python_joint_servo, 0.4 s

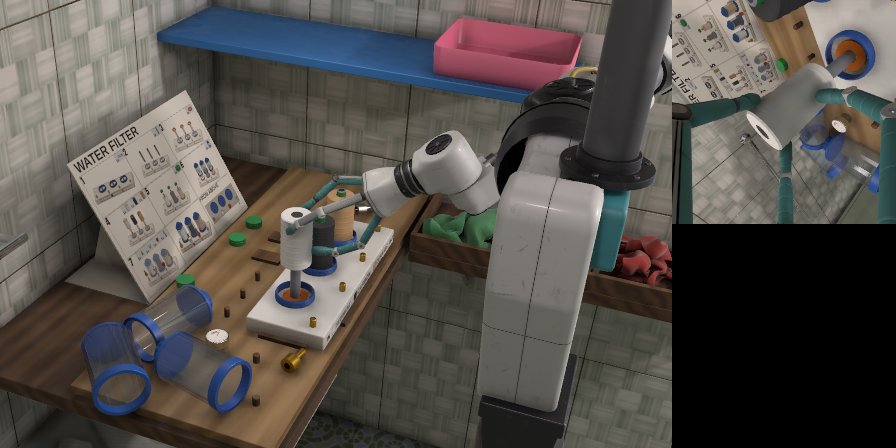R joints 79 107 -127 133 -28 -23 -20, 442 -395 980, 81 11 -57, -40 82 -40, 66, tips 0 -35 200, 39 23 199, -31 21 201. Torso joints 431. Base. Camera -23 755 1702, 29 -82 -50, -93 -36 5
arm.servo_j([1.375, 1.874, -2.213, 2.315, -0.491, -0.399, -0.344])
arm.gripper.move(0.066)
arm.move_thumb(0.000, -0.035, 0.200)
arm.move_index(0.039, 0.023, 0.199)
arm.move_middle(-0.031, 0.021, 0.201)
torso.move(0.431)
base.move(0.000, 0.000, 0.000)

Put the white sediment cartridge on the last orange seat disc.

arm.servo_j([1.336, 1.732, -2.302, 2.129, -0.887, -0.437, 0.087])
arm.gripper.move(0.051)
arm.move_thumb(0.000, -0.031, 0.199)
arm.move_middle(-0.025, 0.014, 0.200)
torso.move(0.430)
